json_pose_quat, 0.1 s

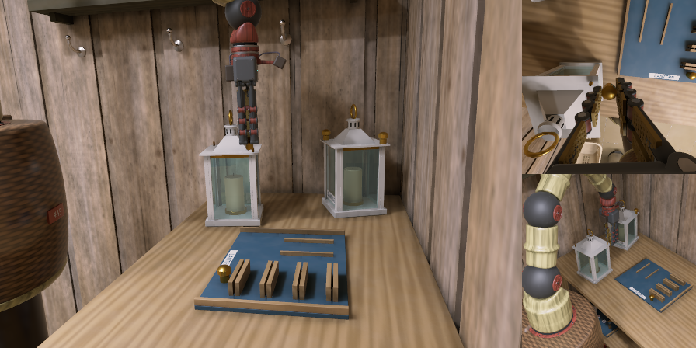R 601 175 240, 0 -1 -100, -3 -100 1, 23. Base. Camera 636 -793 365, -1 97 -22, 100 0 -4
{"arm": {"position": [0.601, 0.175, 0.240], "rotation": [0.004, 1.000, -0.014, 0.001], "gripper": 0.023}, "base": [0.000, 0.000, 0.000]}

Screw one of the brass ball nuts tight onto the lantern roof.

{"arm": {"position": [0.606, 0.201, 0.255], "rotation": [0.001, 0.999, 0.034, -0.002], "gripper": 0.013}}
